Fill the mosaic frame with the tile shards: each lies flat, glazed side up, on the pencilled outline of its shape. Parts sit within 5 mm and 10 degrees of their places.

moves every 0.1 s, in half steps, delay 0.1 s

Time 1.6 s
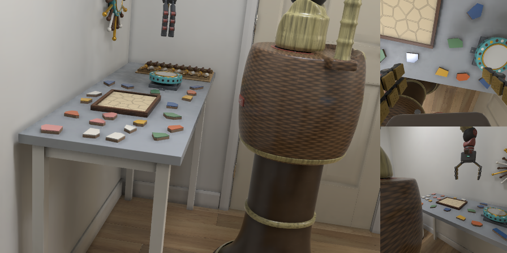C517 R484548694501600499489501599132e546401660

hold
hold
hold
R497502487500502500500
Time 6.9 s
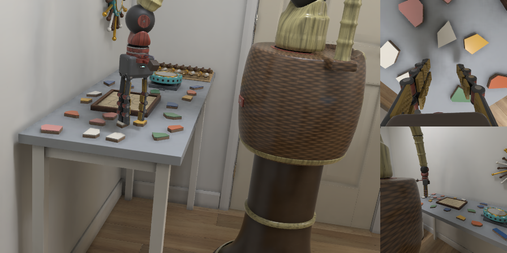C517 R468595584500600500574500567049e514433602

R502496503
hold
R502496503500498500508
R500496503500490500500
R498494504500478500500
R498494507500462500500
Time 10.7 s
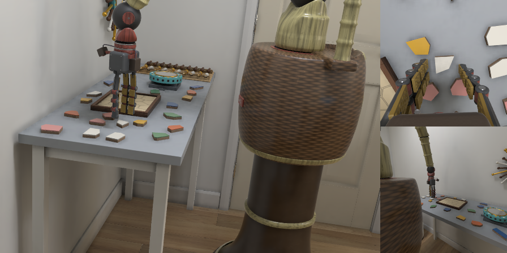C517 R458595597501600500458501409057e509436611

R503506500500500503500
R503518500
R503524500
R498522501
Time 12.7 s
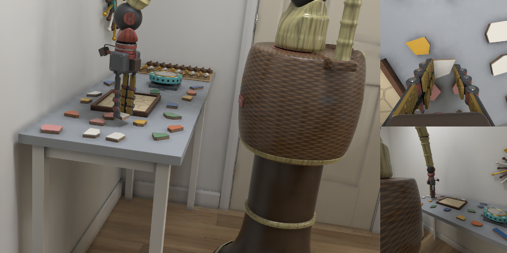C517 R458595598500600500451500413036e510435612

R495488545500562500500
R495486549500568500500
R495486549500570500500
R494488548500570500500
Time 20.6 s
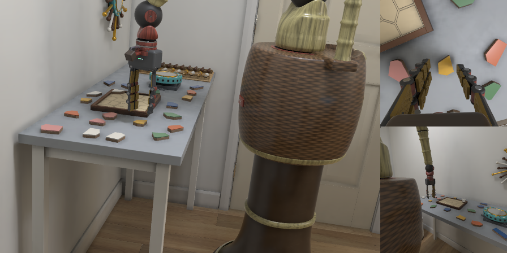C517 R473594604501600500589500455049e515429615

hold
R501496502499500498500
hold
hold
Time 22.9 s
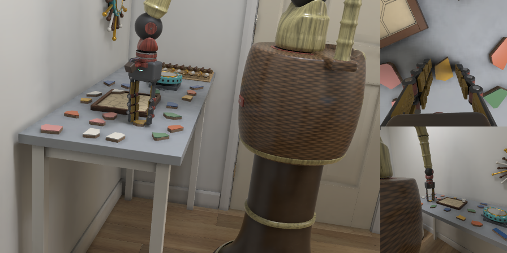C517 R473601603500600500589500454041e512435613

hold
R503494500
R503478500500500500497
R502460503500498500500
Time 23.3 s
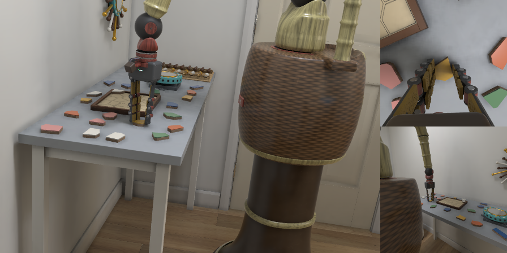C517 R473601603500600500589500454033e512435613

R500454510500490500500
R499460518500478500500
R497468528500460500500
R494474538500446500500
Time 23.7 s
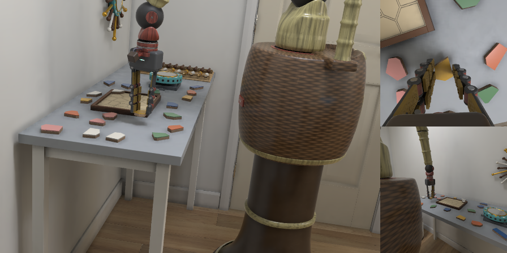C517 R473593605500600500594500465033e515429615

R495482545500436500500
R497490548500430500500
R498496550502428499500
R495498549502428499500
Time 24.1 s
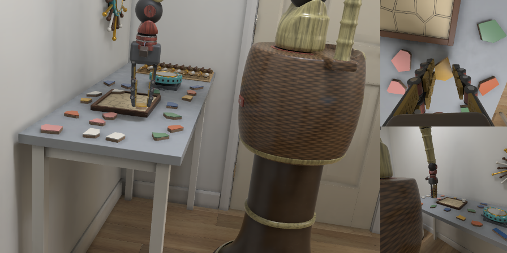C517 R471590614500600500599500511033e516426621

R495498549500428500500
R495496549500428500500
R497496551501428502500
R495496549501428502500
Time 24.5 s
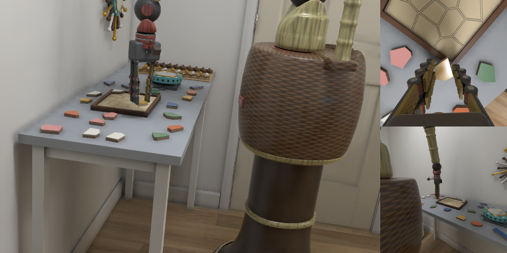C517 R470590624501600499581500559033e515427627

R495498549502428499500
R495496549502428499500
R495498549501428502500
R497496548501428502500
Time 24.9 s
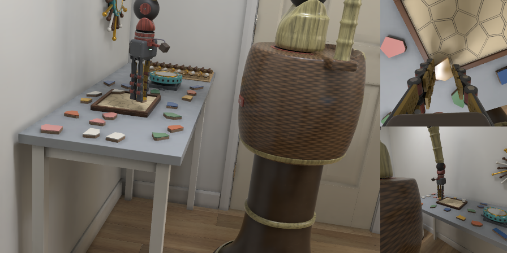C517 R469590634501600500541500591033e515427633

R497496548500426500500
R495496549500426500500
R495498549500428500500
R496498546501428502500
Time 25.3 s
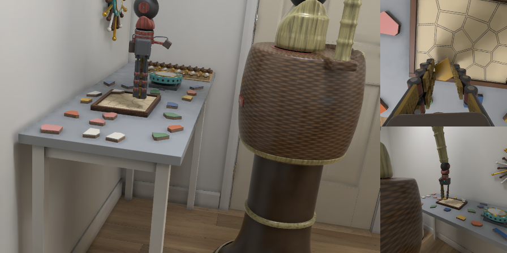C517 R467590644501600499489501599033e515428640

R496496546501428502500
R497496548503428500500
R497498548503428500500
R497502548500428500500
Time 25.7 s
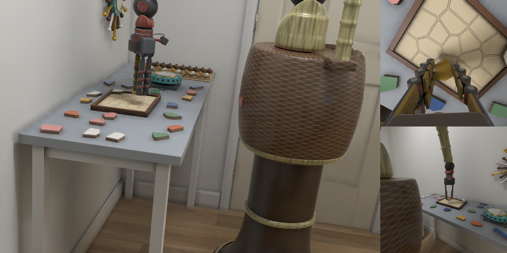C517 R466590654501600500441501581033e515428646

R496504544500434500500
R497508538501442502500
R498510527501456502500
R501512517501472502500
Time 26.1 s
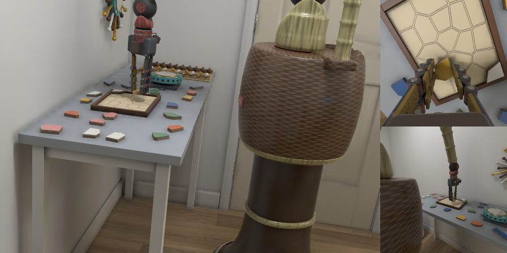C517 R465592663501600499412501547033e514430652

R501506507502486499500
hold
R500496500501500502500
R503496498
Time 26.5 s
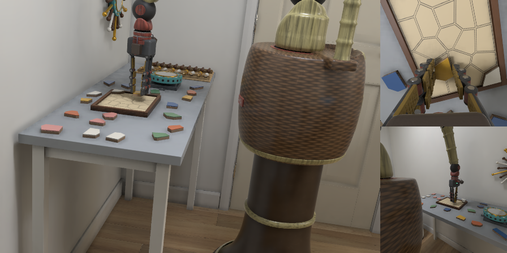C517 R465594665501600500408501539033e513432653

hold
R502496499
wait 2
R500496497
R502496496
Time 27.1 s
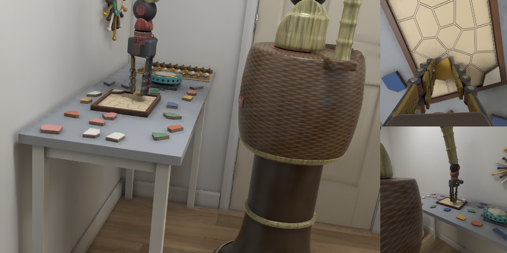C517 R465594665500600500408500539033e513432653

hold
hold
hold
R502498499500498500500
R500502497
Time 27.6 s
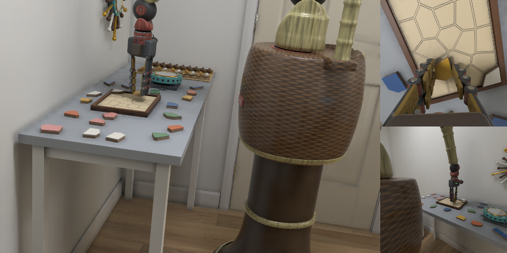C517 R465594664500600500408500539033e513432653

R502508496
R503512498
R503514498
R503512500
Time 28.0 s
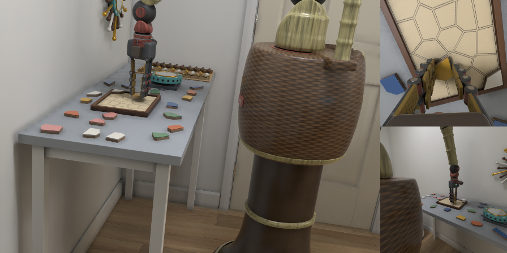C517 R465596664500600500408500538033e512434653

R503508500
R502504499500500500506
hold
hold
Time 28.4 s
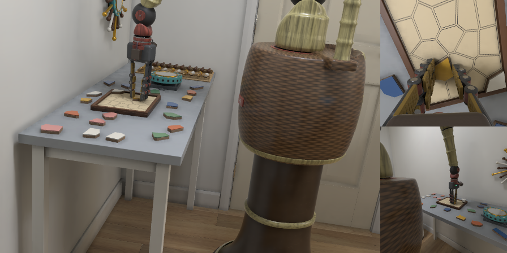C517 R465598664501600500408501538033e511436653

hold
hold
hold
R503494500
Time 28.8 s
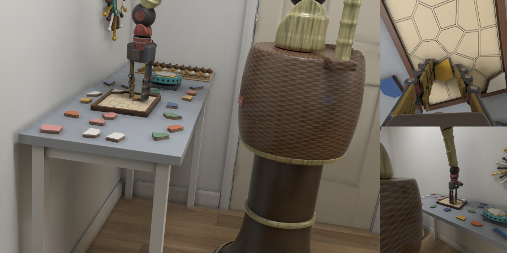C517 R465599664501600500408501538039e511436653

R503482500
R500470497500498500516
R496466485500494500500
R494472469500490500500
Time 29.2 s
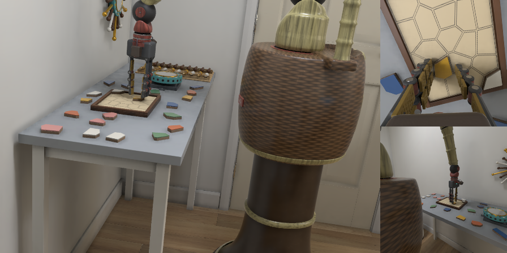C517 R464595664501600500407501537046e512434653

R485480448501480502500
R477486429500472500500
R472490415500466500500
R470492409500464500500
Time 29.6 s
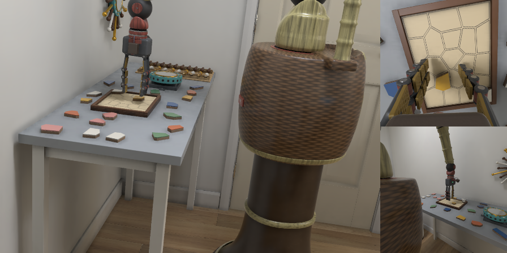C517 R461592652501600500403501522055e512431646

R470494407500464500500
R470494407498464501500
R470496407498462501500
R471498408498462501500
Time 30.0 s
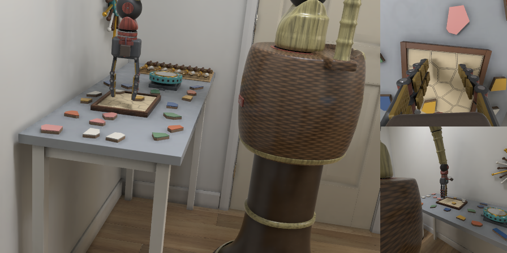C517 R454591633500600501400501496055e510432634

R470498409498464501500
R470498409498464501500
R470502409498464501500
R471506411498464501500
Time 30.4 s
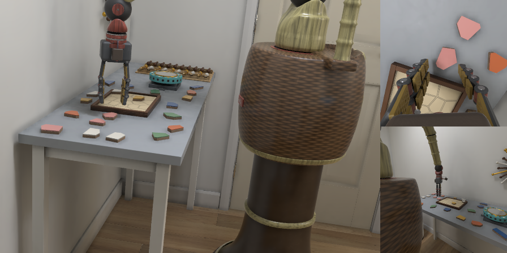C517 R447592613500600501405500469055e507435623

R473508417499466498500
R475508429498470501500
R482510448498478501500
R491508469498486501500
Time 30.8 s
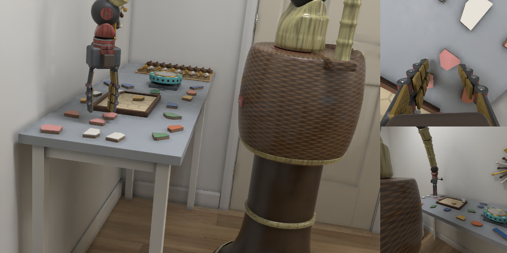C517 R442594596500600501414501448055e505441612

R496502485498492501500
hold
hold
hold
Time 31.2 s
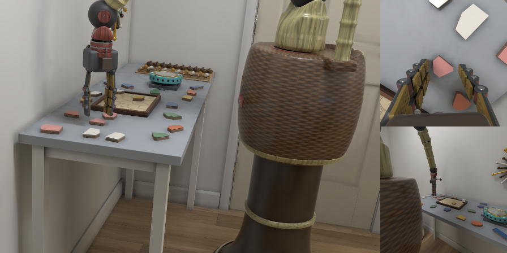C517 R441595593500600501417500444055e504443610

hold
hold
R502496503
hold
Re484506500
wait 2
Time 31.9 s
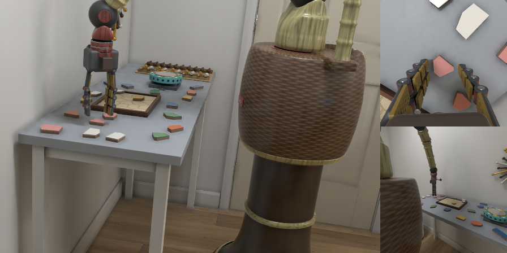C517 R441595593500600500417500444055e504443610

R501508504
R501518504
R501524502499502498500
R500520500
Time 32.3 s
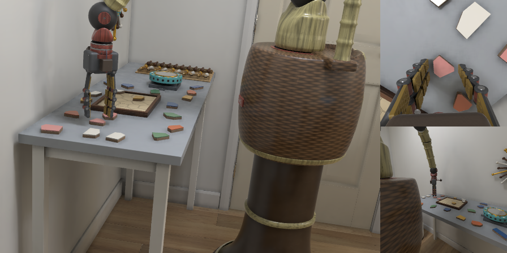C517 R441597594500600500417500444055e503444610

R501514502500500500500
R504510502500500500485
hold
hold
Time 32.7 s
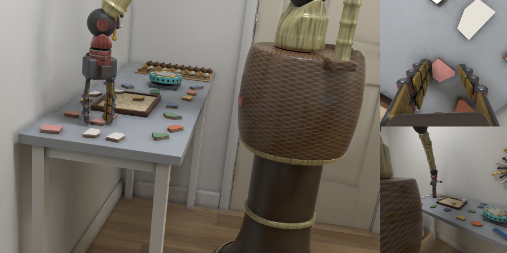C517 R440602594501600500417501445055e501448609

hold
hold
hold
hold
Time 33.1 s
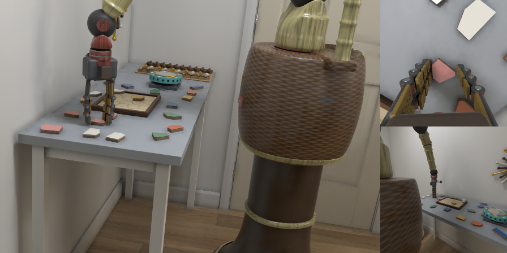C517 R441602594501600500417501445045e501448609

hold
R501492502
R501476502500500500497
R501458504
R504458512500508500500
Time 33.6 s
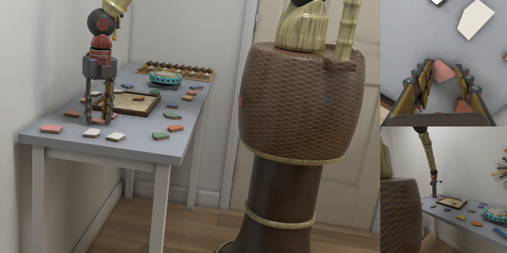C517 R440600594501600500417501445042e501447609

R507468522500520500500
R510480535500538500500
R511484547500552500500
R516486556500562500500
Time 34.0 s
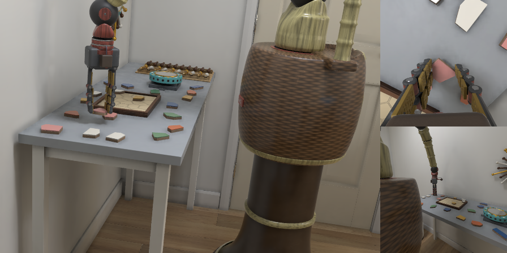C517 R441594597501600500410501457042e504441612

R518484562500566500500
R519484564500568500500
R518486565500568500500
R517490563500568500500
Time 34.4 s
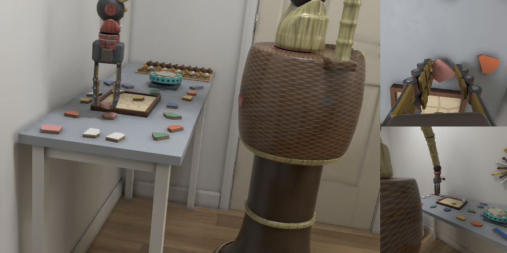C517 R444591610501600500400501503042e506437619

R517494563502568499500
R517496563502568499500
R517496563500568500500
R519496564500568500500
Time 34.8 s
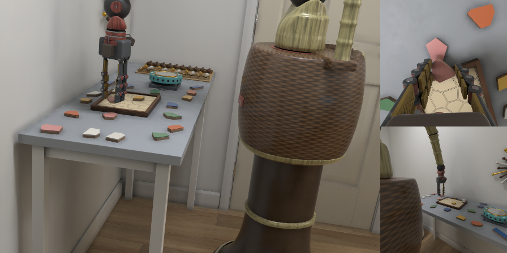C517 R447590623501600500413501550042e507434627

R519496564502568499500
R517494563502568499500
R517496560500568500500
R518498562501568502500
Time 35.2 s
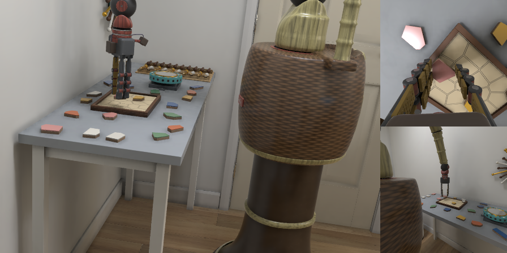C517 R451590636501600500448501585042e508433635

R518500562502566499500
R517502558502562499500
R514508550500556500500
R511514537500542500500
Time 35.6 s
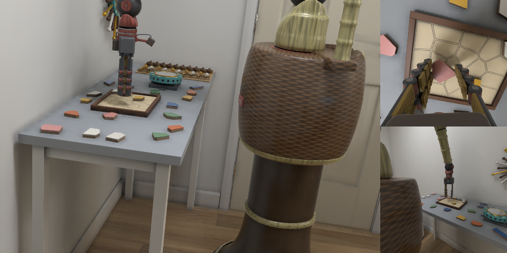C517 R454591648501600500493500600042e509433642

R506514523501526502500
R503508510503512500500
R504502502
R503496498500500500500
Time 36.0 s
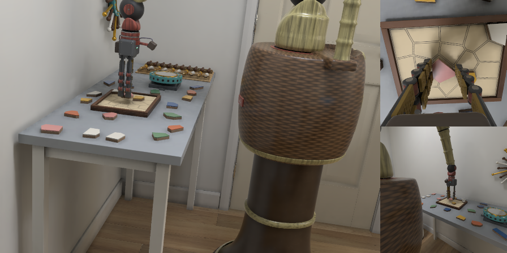C517 R455594654501600500515500599042e509435646

hold
R503496500
hold
hold
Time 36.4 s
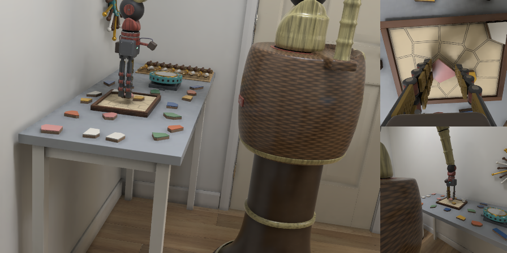C517 R455594654501600500515500599042e509435646

hold
R502498499
hold
R502496499
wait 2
